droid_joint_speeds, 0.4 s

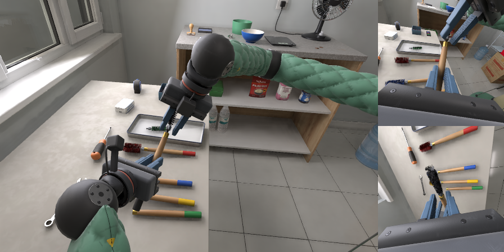R joints 87 40 -71 110 -109 93 -33, 802 -106 253, 43 7 -90, -89 -15 -43, 24. L joints 69 33 -62 91 -54 61 -57, 821 -35 199, -17 -91 -37, -98 19 0, 16. Torso joints 503. Camera 680 309 577, 14 -79 -59, -98 -20 4

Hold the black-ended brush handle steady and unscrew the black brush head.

[0.16, -0.23, -0.20, -0.90, 1.46, 0.44, 1.02, 0.78, 0.01, 0.01, -0.02, 0.01, 0.01, -0.01, 0.00, 1.00, 0.002]
